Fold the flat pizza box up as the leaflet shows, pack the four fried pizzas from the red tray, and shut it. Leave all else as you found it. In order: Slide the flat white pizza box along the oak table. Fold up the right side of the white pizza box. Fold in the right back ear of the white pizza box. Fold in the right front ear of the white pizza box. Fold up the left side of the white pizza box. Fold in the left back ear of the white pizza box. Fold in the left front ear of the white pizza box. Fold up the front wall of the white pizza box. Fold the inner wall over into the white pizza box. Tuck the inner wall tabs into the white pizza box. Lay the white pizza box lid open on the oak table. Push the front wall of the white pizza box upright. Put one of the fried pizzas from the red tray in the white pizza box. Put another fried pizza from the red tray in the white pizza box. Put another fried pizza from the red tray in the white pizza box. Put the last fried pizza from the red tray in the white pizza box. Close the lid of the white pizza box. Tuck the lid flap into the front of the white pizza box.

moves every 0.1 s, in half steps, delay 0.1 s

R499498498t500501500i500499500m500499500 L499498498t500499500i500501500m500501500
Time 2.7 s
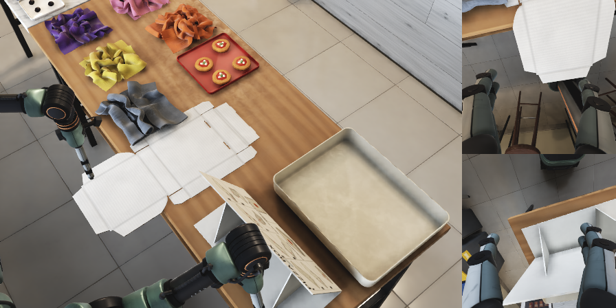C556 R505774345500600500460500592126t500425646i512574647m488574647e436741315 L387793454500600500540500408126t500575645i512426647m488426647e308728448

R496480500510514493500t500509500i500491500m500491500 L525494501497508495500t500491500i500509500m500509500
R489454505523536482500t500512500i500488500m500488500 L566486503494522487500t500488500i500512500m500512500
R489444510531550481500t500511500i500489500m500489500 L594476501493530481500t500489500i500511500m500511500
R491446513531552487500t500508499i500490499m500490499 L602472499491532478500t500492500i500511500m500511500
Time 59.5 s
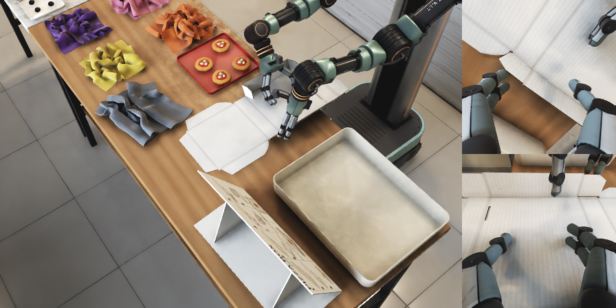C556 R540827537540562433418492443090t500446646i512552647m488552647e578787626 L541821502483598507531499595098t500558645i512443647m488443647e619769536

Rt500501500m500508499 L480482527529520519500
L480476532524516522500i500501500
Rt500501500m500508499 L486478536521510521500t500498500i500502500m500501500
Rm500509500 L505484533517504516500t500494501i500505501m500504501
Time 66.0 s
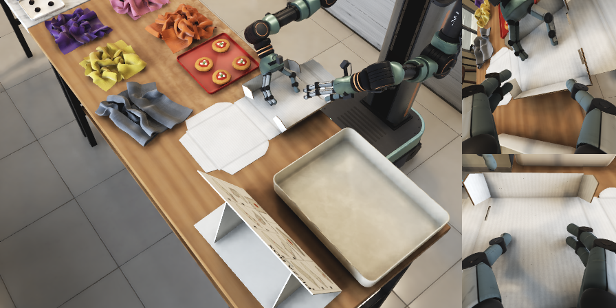C556 R540827537540562433418492444090t500446645i512552647m488553647e578787626 L566808519434569528575560529088t500553646i512448647m488448647e664796545

L496504497
hold
hold
hold
R502524504 L511502486511502508500t500498500i500501500m500501500
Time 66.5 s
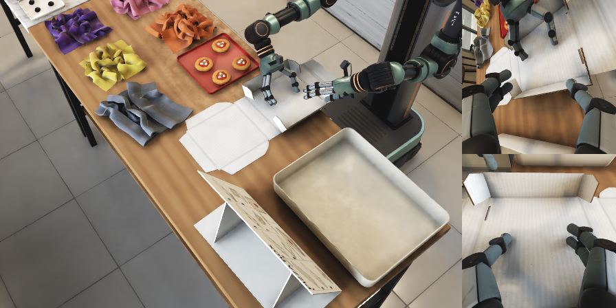C556 R540827537540562433418492444090t500446645i512552647m488553647e578787626 L566808519434569528575560529088t500553646i512448647m488448647e664796545

R500506504 L525500474522502518500t500493500i500506500m500506500
R495478513504500503500 L536502474526504521500t500496500i500503500m500503500
R491448527m500504500 L541502484527504523500t500487499i500511500m500511500
R493424541496500502500t500505500i500496500m500495500 L550506502527504523500t500501500i500502500m500502500
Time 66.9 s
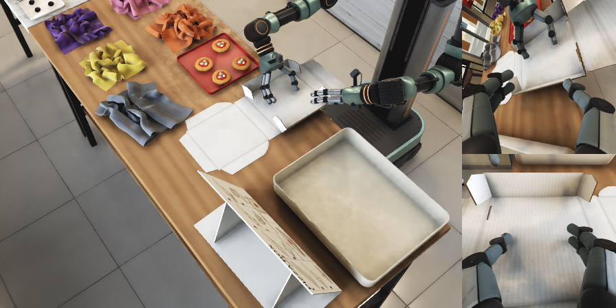C556 R539824539539564434418493444091t500447646i512552647m488558647e579788627 L571808514427556539568564537079t500548646i512452647m488452647e676795536

R504428554490500503500t500513500i500491500m500488500 L554512516526504521500t500492500i500509500m500509500
R530448566480498505500t500501500i500499500m500496500 L553524521526506521500t500504500i500498500m500498500
R554476574470498508500t500499500i500499500m500496500 L547530524526506521500t500501500i500499500m500499500
R547496584461498512500t500499500i500496500m500497500 L544536527527504520500
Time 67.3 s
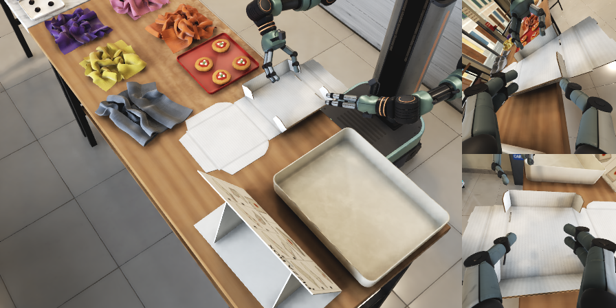C556 R543811551537558428418484445079t500453646i512548647m488551647e582792637 L582812517421535551559565547070t500544646i512457647m488457647e692792532

R527508587457496516500t500511500i500488500m500490500 L542538531526504521500t500500499
R507520592453496518500t500499500i500499500m500500499 L531542527525500524500t500499500
R494530594451496522500t500509499i500493499m500493499 L519544517525496524500i500501500m500501500
R488538595449500523500t500498500i500503500m500499500 L515544513526494525500
